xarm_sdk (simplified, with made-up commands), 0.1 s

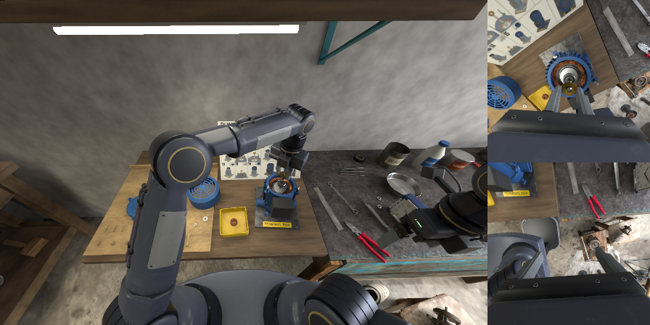R 173 -381 1172, 0 0 -100, 0 -100 0, 104. L 435 -158 1105, 0 0 -100, -59 -80 0, 29. Base. Camera 52 -5 1576, 69 -2 -73, -3 -100 0
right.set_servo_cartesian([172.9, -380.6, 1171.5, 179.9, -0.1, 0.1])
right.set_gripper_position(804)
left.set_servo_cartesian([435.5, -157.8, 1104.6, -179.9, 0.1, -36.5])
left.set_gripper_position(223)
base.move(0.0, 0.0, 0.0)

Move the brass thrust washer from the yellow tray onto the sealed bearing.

right.set_servo_cartesian([173.0, -380.6, 1171.5, 179.9, -0.1, 0.1])
left.set_servo_cartesian([435.6, -157.9, 1101.5, -179.9, 0.1, -36.5])
left.set_gripper_position(151)
base.move(-0.1, -0.1, 0.0)
